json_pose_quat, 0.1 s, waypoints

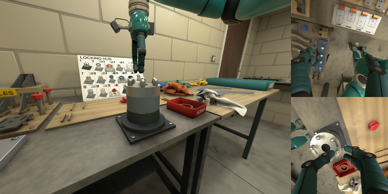R 448 -263 1030, 0 0 -100, 88 -48 0, 22, tips 0 -21 146, 12 19 147, -12 17 146. L 339 403 1263, 1 0 -100, 0 -100 0, 126, tips 0 75 145, 12 -74 147, -12 -74 147. Base. Head -40 15. Camera 175 -60 1020, 74 -62 -26, -64 -77 0
{"right": {"position": [0.448, -0.263, 1.030], "rotation": [0.002, -0.861, -0.509, 0.001], "gripper": 0.022, "thumb": [0.000, -0.021, 0.146], "index": [0.012, 0.019, 0.147], "middle": [-0.012, 0.017, 0.146]}, "left": {"position": [0.339, 0.403, 1.263], "rotation": [0.000, -1.000, 0.000, -0.003], "gripper": 0.126, "thumb": [0.000, 0.075, 0.145], "index": [0.012, -0.074, 0.147], "middle": [-0.012, -0.074, 0.147]}, "base": [0.000, 0.000, 0.000], "head": [-0.698, 0.262]}

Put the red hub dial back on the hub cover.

{"right": {"position": [0.475, -0.265, 1.028], "rotation": [0.001, -0.795, -0.606, 0.000], "thumb": [0.000, -0.021, 0.145], "middle": [-0.012, 0.019, 0.147]}, "left": {"position": [0.338, 0.403, 1.264], "rotation": [0.000, -1.000, 0.000, -0.001]}, "head": [-0.691, 0.260]}
